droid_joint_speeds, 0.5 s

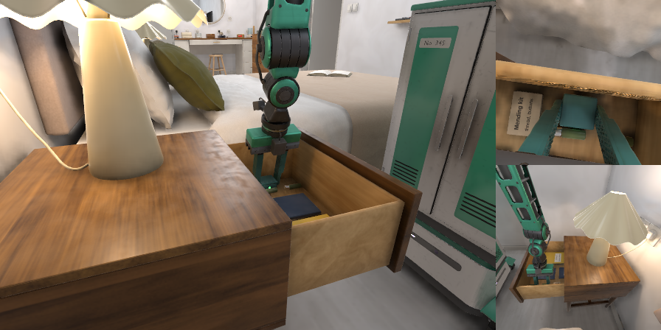R joints 11 80 8 100 22 -3 81, 747 -203 334, 0 -26 -97, -100 0 0, 49. Camera 1023 436 693, -30 -86 -41, -94 33 -1

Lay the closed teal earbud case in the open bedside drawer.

[0.00, -0.02, 0.00, 0.02, 0.00, 0.01, 0.00, 0.52]
